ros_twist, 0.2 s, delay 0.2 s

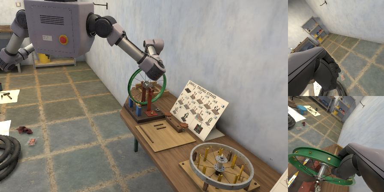R 454 -399 360, -6 -5 -100, 86 51 -8, 4, tips 15 37 124, 21 57 125, 5 53 124, -12 42 57, -28 39 52. L 440 420 361, 0 0 -100, -93 -37 0, 0, tips 21 -44 81, 20 -47 125, 5 -44 74, -11 -40 66, -27 -38 60. Base. Camera -1077 -650 871, 89 16 -42, 21 -98 6

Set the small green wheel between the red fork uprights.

right_twist: {linear: {x: 0.000, y: 0.002, z: 0.008}, angular: {x: 0.00, y: 0.00, z: 0.00}}
right_gripper: {position: 0.000}
right_thumb: {thumb_x: 0.003, thumb_y: 0.019, thumb_z: -0.006}
right_index: {index_x: 0.000, index_y: -0.009, index_z: 0.000}
right_middle: {middle_x: 0.000, middle_y: -0.004, middle_z: -0.005}
right_ring: {ring_x: 0.000, ring_y: 0.004, ring_z: -0.012}
right_little: {little_x: 0.000, little_y: 0.000, little_z: -0.006}
left_twist: {linear: {x: 0.000, y: 0.000, z: 0.000}, angular: {x: 0.00, y: 0.00, z: 0.00}}
left_gripper: {position: 0.000}
left_thumb: {thumb_x: 0.000, thumb_y: 0.000, thumb_z: 0.000}
left_index: {index_x: 0.000, index_y: 0.000, index_z: 0.000}
left_middle: {middle_x: 0.000, middle_y: 0.000, middle_z: 0.000}
left_ring: {ring_x: 0.000, ring_y: 0.000, ring_z: 0.000}
left_little: {little_x: 0.000, little_y: 0.000, little_z: 0.000}
cmd_vel: {linear: {x: 0.000, y: 0.000}, angular: {z: 0.00}}
